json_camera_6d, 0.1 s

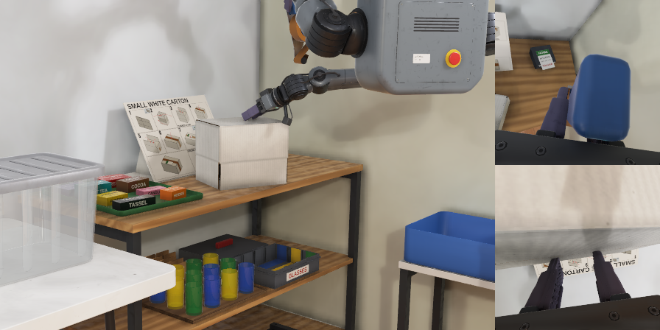R 9 -171 2627, -73 40 55, -54 15 -83, 41. L 158 -565 2712, -6 59 81, 83 -42 37, 26. Base. Camera 551, 1 -98 -19
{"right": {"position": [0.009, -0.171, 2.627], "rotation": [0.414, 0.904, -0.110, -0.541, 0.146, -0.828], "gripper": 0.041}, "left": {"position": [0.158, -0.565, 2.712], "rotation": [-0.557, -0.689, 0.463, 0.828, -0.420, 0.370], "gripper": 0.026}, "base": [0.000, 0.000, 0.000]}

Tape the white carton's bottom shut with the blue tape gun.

{"right": {"position": [0.012, -0.157, 2.629], "rotation": [0.435, 0.892, -0.127, -0.540, 0.145, -0.829], "gripper": 0.041}, "left": {"position": [0.164, -0.508, 2.708], "rotation": [-0.515, -0.705, 0.487, 0.850, -0.346, 0.398], "gripper": 0.000}, "base": [0.000, 0.000, 0.000]}
